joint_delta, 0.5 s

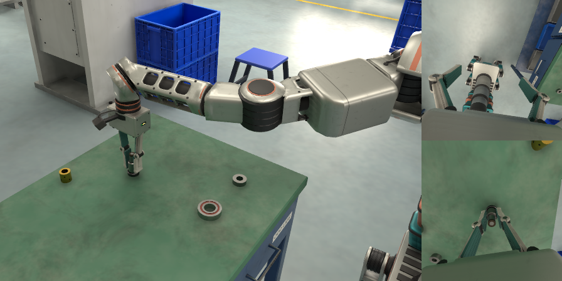R joints 81 36 88 47 66 109 62, 400 -859 38, 0 0 -100, 0 -100 0, 25. L joints 115 9 -83 95 -106 121 -133, 419 -15 302, 0 0 -100, 0 -100 0, 144. Torso joints 296. Camera 1029 -204 718, -70 -45 -56, -56 83 5

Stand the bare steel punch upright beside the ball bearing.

R541499471511458539474475
